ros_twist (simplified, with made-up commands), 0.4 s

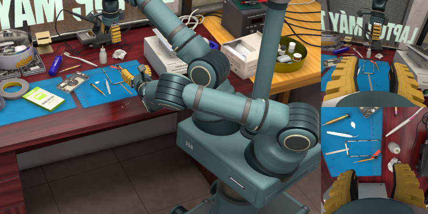R 16 -778 918, 0 0 -100, -14 -99 0, 60. L 99 -514 918, -31 -95 0, -95 31 0, 54. Camera 1129 789 2053, -53 -59 -62, -76 65 3

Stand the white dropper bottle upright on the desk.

finished: true
